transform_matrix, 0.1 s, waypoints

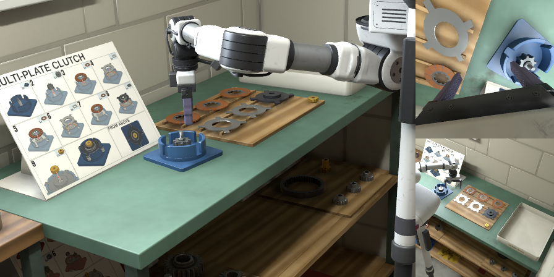R 734 101 83, 1 0 -100, -59 81 0, 110. Base. Camera -336 1479 649, 56 -76 -35, -82 -58 -6
matrix: -0.809 -0.588 0.005 0.734 -0.588 0.809 -0.002 0.101 -0.003 -0.005 -1.000 0.083; gripper: 0.110
base: 0.000 0.000 0.000

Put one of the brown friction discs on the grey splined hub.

matrix: -0.810 -0.587 0.006 0.786 -0.587 0.810 -0.004 0.042 -0.003 -0.007 -1.000 0.069
